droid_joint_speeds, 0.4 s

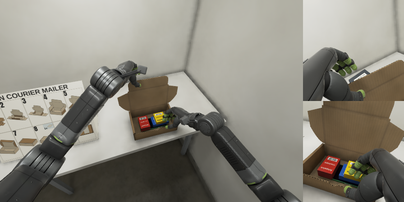R joints 9 30 -19 111 42 -52 27, 460 -129 102, 10 52 -85, 98 11 18, 24, tips 15 27 124, 21 67 125, 4 66 125, -12 67 121, -27 69 109. L joints 48 13 -42 103 12 -71 58, 574 -12 286, 36 -40 -84, -92 -5 -38, 45, tips 15 -17 124, 21 -76 125, 4 -77 125, -12 -78 121, -28 -79 109. Torso joints 388. Base. Head -7 46. Camera 72 -11 661, 69 -8 -72, -12 -99 0

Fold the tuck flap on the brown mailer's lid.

[-0.06, -0.09, -0.08, -0.22, -0.04, 0.23, -0.13, 0.75, 0.000, 0.000, 0.000, 0.000, 0.000, 0.000, 0.000, 0.000, 0.000, 0.000, 0.000, 0.000, 0.000, 0.000, 0.000, -0.07, -0.09, -0.06, -0.22, -0.13, 0.21, 0.02, 0.64, 0.000, -0.019, 0.000, 0.000, 0.017, 0.000, 0.002, 0.015, 0.000, -0.002, 0.020, 0.000, 0.000, 0.019, 0.000, 0.000, 0.000, 0.000, 0.000, 0.00, 0.00]
